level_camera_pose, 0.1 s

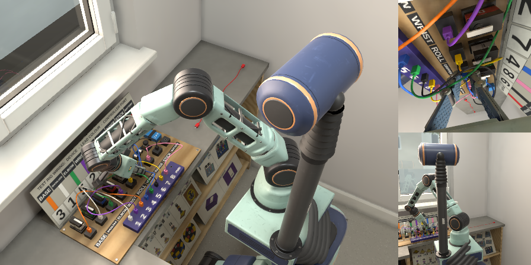R -205 1133 860, 26 83 49, -87 -1 49, 20. Base. Camera 1187, 0 74 67, 100 0 0
R449783465526583549413499549020 B500500500

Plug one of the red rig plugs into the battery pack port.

R449782465
